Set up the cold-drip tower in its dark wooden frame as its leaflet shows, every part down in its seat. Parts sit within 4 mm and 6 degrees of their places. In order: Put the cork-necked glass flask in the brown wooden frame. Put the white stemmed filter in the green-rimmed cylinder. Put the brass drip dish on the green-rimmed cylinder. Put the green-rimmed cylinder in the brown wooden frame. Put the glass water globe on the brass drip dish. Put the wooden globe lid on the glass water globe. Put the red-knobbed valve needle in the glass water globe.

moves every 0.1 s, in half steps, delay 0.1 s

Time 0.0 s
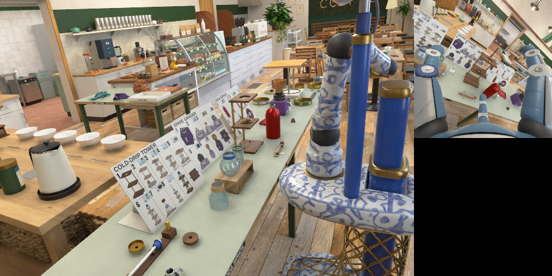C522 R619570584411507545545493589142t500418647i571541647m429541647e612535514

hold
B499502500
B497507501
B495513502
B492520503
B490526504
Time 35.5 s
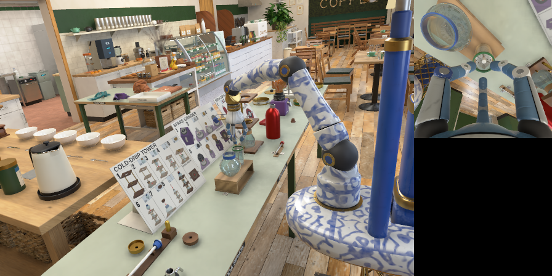C522 R519635581500600502528498596042t500471647i525514647m475514647e573549521

R434482434508494512500t500484500i514508500m486508500
R426484422509494513500t500490500i509505500
R425486418509494513500
R428488418508494512500
R428490418508492512500
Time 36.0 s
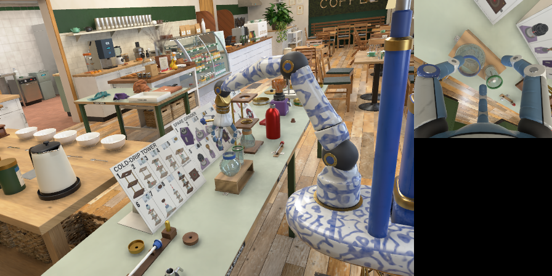C522 R503631565490599508524494597077t500453647i540523647m460523647e572545513

R427494417509492513500
R429498413507494514500
R432498413507494514500
R432502413509494513500
R432506413509494513500
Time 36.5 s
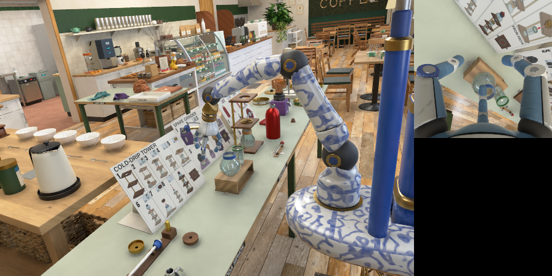C522 R484630543479597515519489598078t500453647i540523647m459523647e568543503

R434510412509492513500
R436514413509492513500e476506475
R436516413509494513500
R436520413509494513500
R437524410509492513500
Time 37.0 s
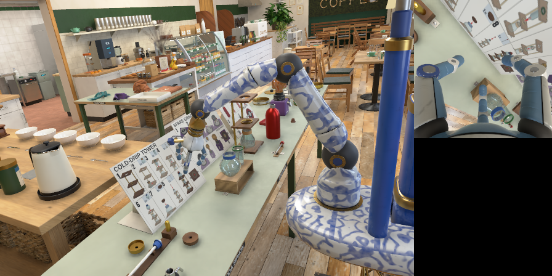C522 R464633518466591522515482597078t500453647i541523647m459523647e559545494

R438528411510492515500
R439530413508494516500
R442534414508494516500
R442538414509492513500
R443542415509492513500
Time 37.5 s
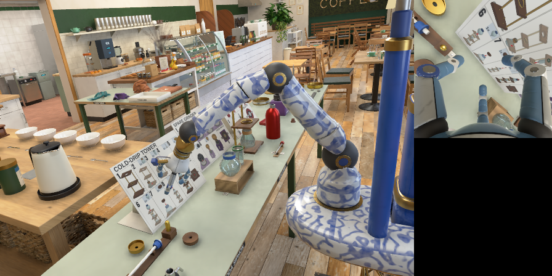C522 R448641495454585527511476596078t500453647i541523647m459523647e547551481

R444546417510494515500e454542439
R445550419510494515500
R446552420510494515500
R450554425509494513500
R455552429509494513500
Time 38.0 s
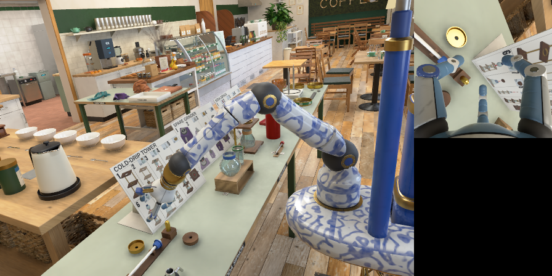C522 R434652476444577530509469595078t500453647i541523647m459523647e538561468

R463544445508494512500
R473532460506496508500
R484520480503498505500
R492508491
hold
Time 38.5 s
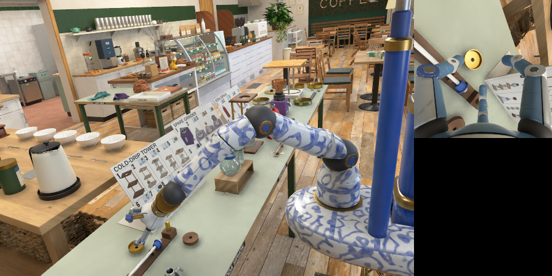C522 R425662462437571532507465593078t500453647i541523647m459523647e532573456

hold
hold
hold
R488516508
R474536515
R461554521
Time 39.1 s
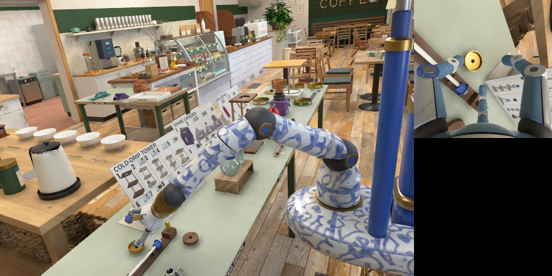C522 R424663463437571532507465593078t500453647i541523647m459523647e531574456

R458560521
R465552516
R476538511
R489520505499498503500
hold
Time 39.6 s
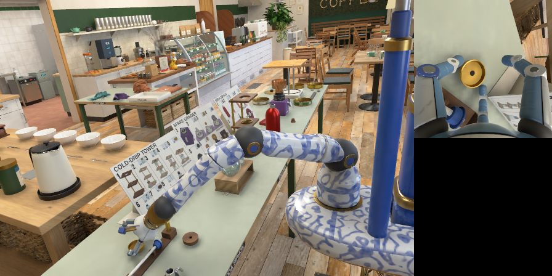C522 R415677467437571532507464593078t500453647i541523647m459523647e523589458

hold
Rt500503500i497499500m503499500
Rt500505500i496498500m504498500
Rt500505500i496498500m504498500
Rt500505500i496497500m504497500
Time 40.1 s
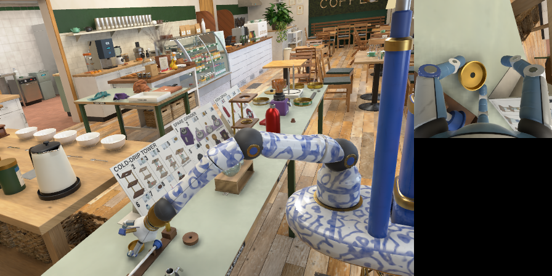C522 R415678467436570531507465593072t500456647i538522647m462522647e523589458

Rt500505500i496497500m504497500
Rt500505500i496497500m504497500
Rt500500499i495497500m501500500
Rt500499500i495498500
Ri495498500
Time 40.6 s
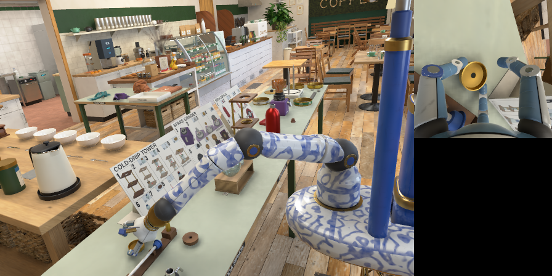C522 R415678467436570531507465593064t500459647i532518647m464521647e523589458

Ri495497500m500499500
Ri495497500
Ri495497500
Ri495497500
Ri495497500
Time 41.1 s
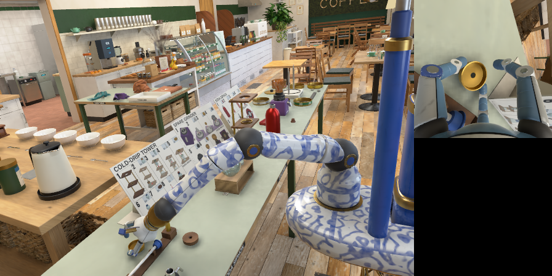C522 R415678467436570531507465593059t500459647i525515647m464521647e523589458

Ri495497500
Ri495497500
Ri495497500
Ri495497500
Ri495497500
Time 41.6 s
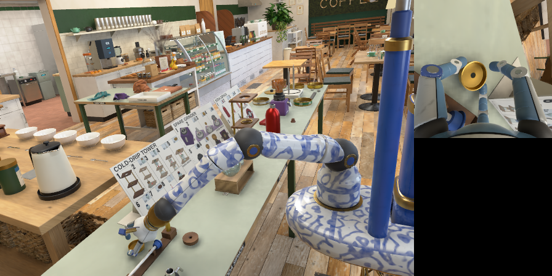C522 R415678467436570531507465593054t500459647i518511647m464521647e523589458

Ri495497500
Ri495497500
Ri495497500
Ri495497500
Ri495497500
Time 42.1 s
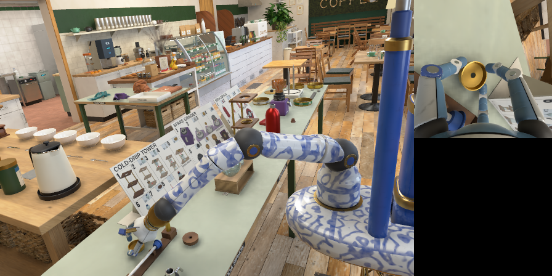C522 R415678467436570531507465593048t500459647i511507647m464521647e523589458

Ri495497500
Ri494497500
Rt500505499i495497497m506496499
Rt500509498i491495493m511493497
Rt500513497i489493491m516491496
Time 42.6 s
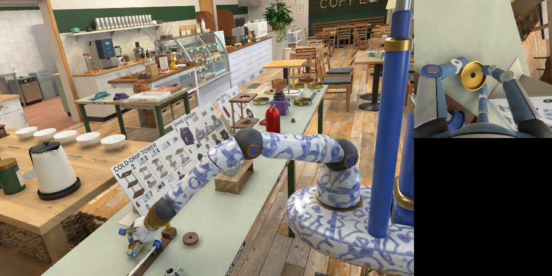C522 R415678467436570531507465593041t500460647i503502646m465521647e523589458

Ri492495493m514491496
Rt500512497i495497496m512488496
Rt500512497i498499499m509486496
Rm509485496
R501496502
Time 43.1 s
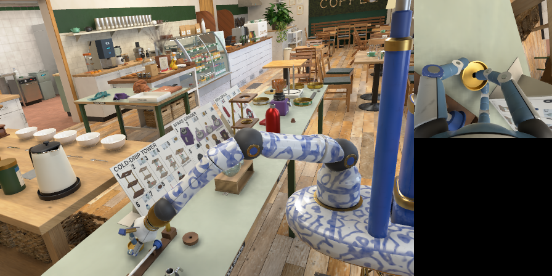C522 R415678467436570531507465593039t500462646i494496638m470523646e523589458

R501478502
R503458501500498500500m509484496
R513436505500490500500e518442527
R524418510499482498500e530418538
R539410512499474498500e546402539
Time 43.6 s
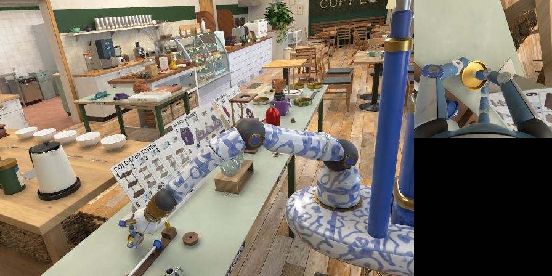C522 R417665468434570527501465594040t500462646i494496638m469522646e527578462

R552410509500468500500m509484495e557398541
R558422504500468500500
R556436501500472500500
R544454497502478499500
R532468498502486499500
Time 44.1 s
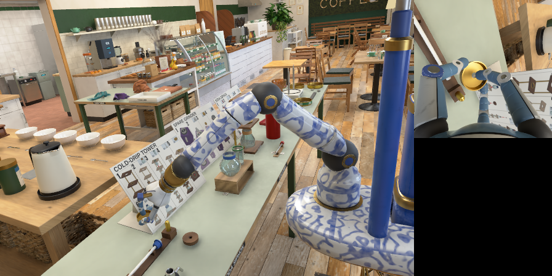C522 R429648469429570511479465591040t500462646i494496638m468521646e539559469

R518486498499492498500m509484496
R507496500
hold
hold
hold
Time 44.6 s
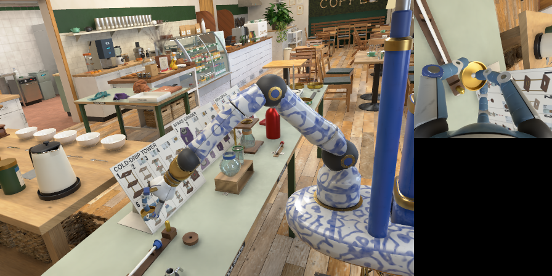C522 R432645469429570507474465590041t500462646i494496638m467521646e544555472

B499496500
B497489500
B495480500
B493472500
B491464500
B489458500
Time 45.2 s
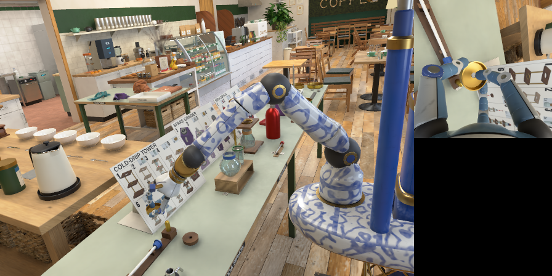C522 R438645476429571507474465590041t500462646i494496638m467521646e551555481

B488453500
B487449500
B486445500
B485443500
B485443500
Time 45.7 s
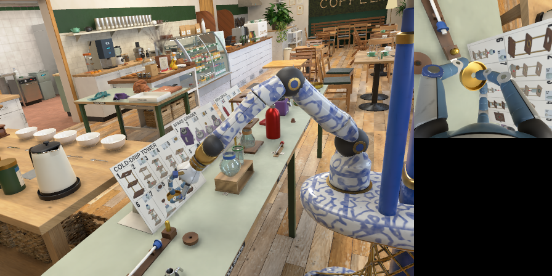C522 R454645494429570507474465590041t500462646i494496638m467521646e565555498

B486445500
B486447500
B487450500
B488455500
B490461500
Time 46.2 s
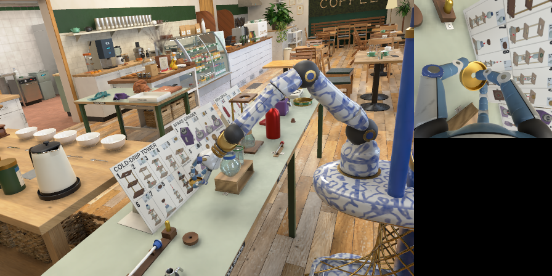C522 R473645516429570507474465590041t500462646i494496638m467521646e584555520

B492468500
B494476500
R499500498 B496485500
B498493500
hold
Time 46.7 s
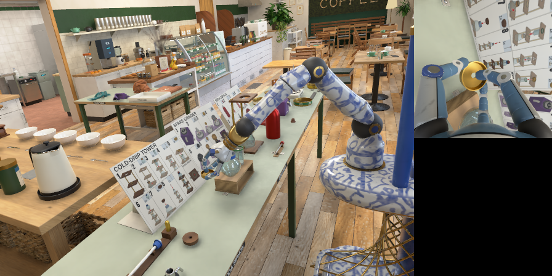C522 R483645528429570507474465590041t500462646i494496638m467521646e594555532

hold
hold
R507480507507502496500
R517458515512506489500
R536442529515506483500
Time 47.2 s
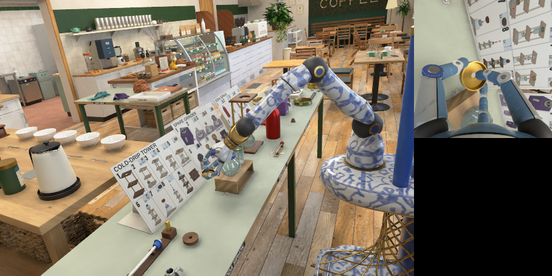C522 R484644529430571509475464590041t500462646i494496638m467521646e595554533

R553438539516506477500
R571446549512502471500
R583456555505498468500
R587470565496492469500
R585478573489486473500
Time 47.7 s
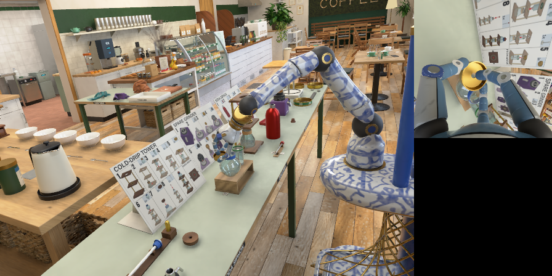C522 R501629541448583518468461586041t500462646i494496638m467521646e609544546

R579488582482480481500
R573494591479476490500
R561502598478474503500e565490575
R553506604480474513500e563500583
R548512610484478523500e565510589
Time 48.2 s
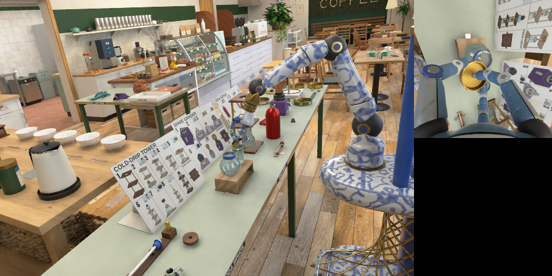C522 R520628563453588495448477583041t500462646i494496638m467521646e626540563

R543516611490482528500e569520598
R539516604496488529500
R534514593498490530500
R527512569501494523500
R518508548501498516500
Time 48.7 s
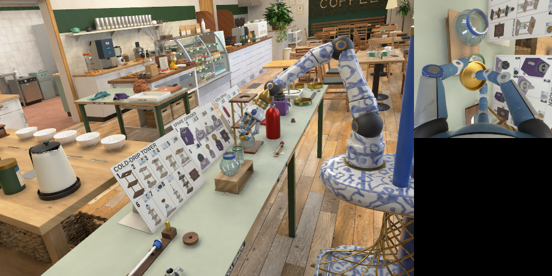C522 R530631588435574483444468577041t500462646i494496638m467520647e643547586

R508504523501498509500
hold
hold
hold
R489504491
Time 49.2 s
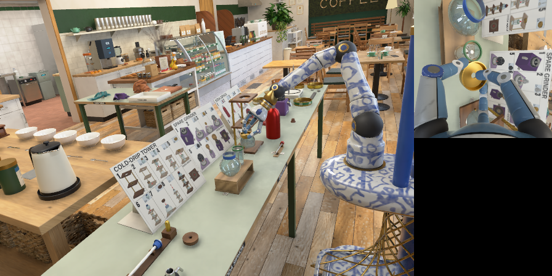C522 R532631592431570483445465576041t500462646i494496638m467520647e646550590

R475508481499502498500
R460512469499502496500
R453514466
R456518467501500497500
R465520473499500498500
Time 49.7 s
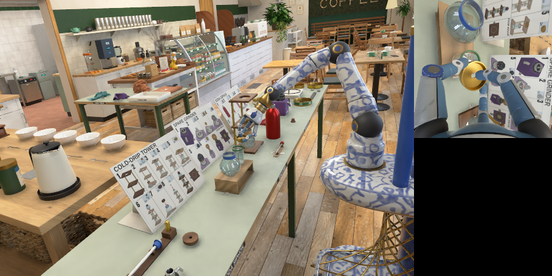C522 R523635586432572483445466576041t500462646i494496638m467520647e635550588

R479522483
R492522491
R498514497
R500506500
hold
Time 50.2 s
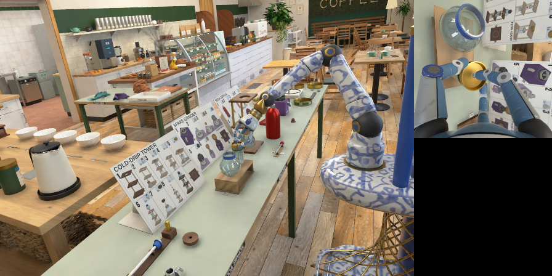C522 R519640583433572482445467576041t500462646i494496638m467520647e631552589

hold
hold
hold
R502500499501500497500
R502504499
R500506500
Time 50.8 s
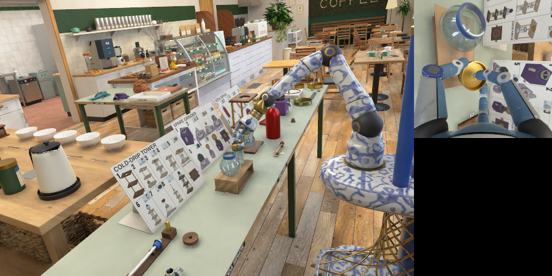C522 R519640583434573483444467576041t500462646i494496638m467520647e630552588

R500508500
R500508500
R502510499
R500508500
R500498500
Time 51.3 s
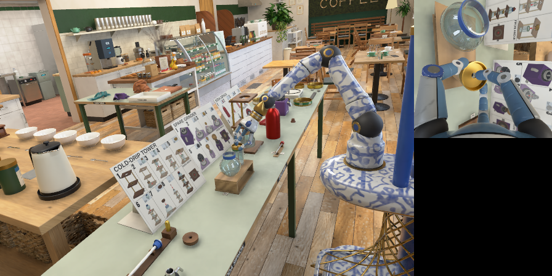C522 R519642583434573483444467576041t500462646i494496638m467521646e630552589

R500498500
hold
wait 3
Rt500510498m511489496
Rt500505499m504494499
Rt500499500m499500500
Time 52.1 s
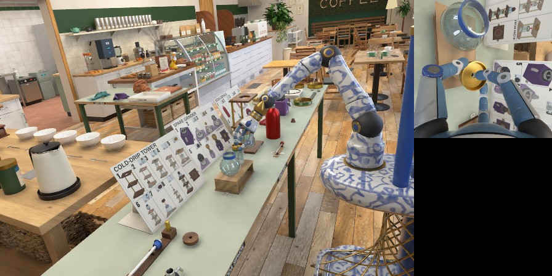C522 R519642583434573483444467576041t500462646i494496638m467521646e630552589

Ri501501500
Rt500498500i502501500m498500500
Rt500498500i503502501m498500500
Rt500496500i504502501m496501500
Rt500490500i518510505m491504500
Rt500488500i528516507m489505500
Rt500492500i530518506m493503500
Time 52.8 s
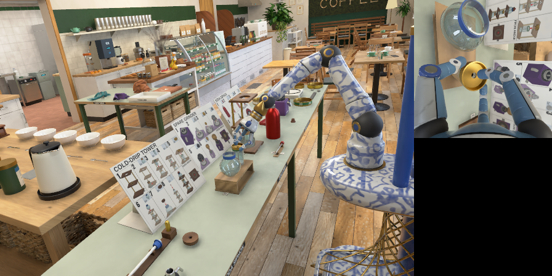C522 R519642583434573483444467576044t500456646i499500640m462523647e630552589

Rt500498500i528516504m498500500
Rt500502500i521512502m502499500
Rt500504500m503498500
Rt500505500i507504500m504498500
Rm504498500
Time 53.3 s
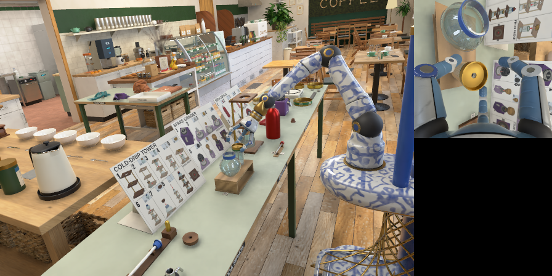C522 R519642583434573483444467576080t500450646i537521647m457525647e630552589

hold
hold
R508480502
R518456505
R533434509497504499500
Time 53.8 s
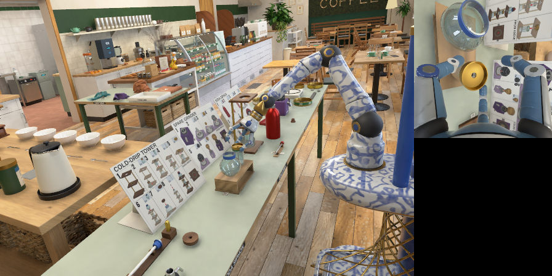C522 R520639583434573483444467576077t500453646i540523647m460523647e632550587

R539422512493506497500
R539424512487514492500
R532436512482520488500
R521454510477524487500
R516470509474526486500
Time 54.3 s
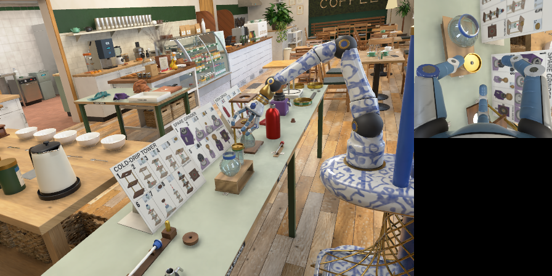C522 R530622586436575483453478585077t500453646i540523647m460524647e642541576

R510490508474528486500
R507506503476528485500
R501522502476526485500
R500534500476526485500
R501546502476528485500
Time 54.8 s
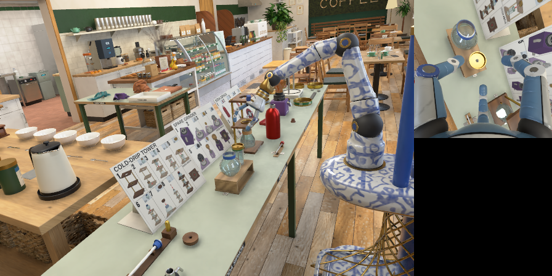C522 R532622587441579481474504597077t500453646i540523647m460523647e638541574

R502554503477528484500
R503558505478526486500
R503554505481522489500
R506544506484518491500
R505530504490512492500
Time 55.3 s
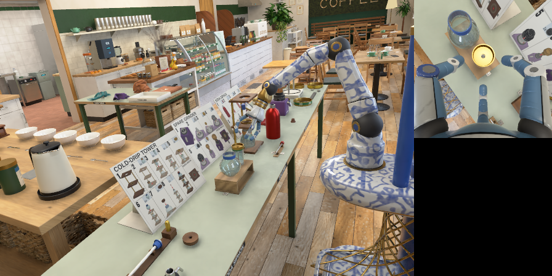C522 R532636588446581477498526597077t500453646i540523647m460523647e633545579

R501516502495506496500
hold
hold
hold
R492520496
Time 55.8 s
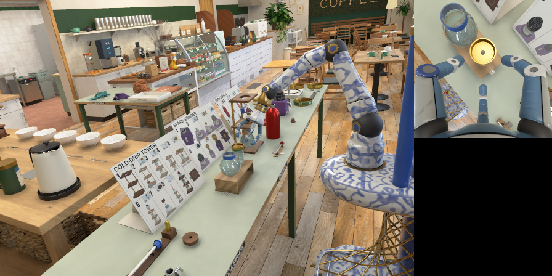C522 R533639588448582477503529596077t500453646i540523647m460523647e632546580

R481542493
R471560488
R469568487503502501500
R475560488
R483542492
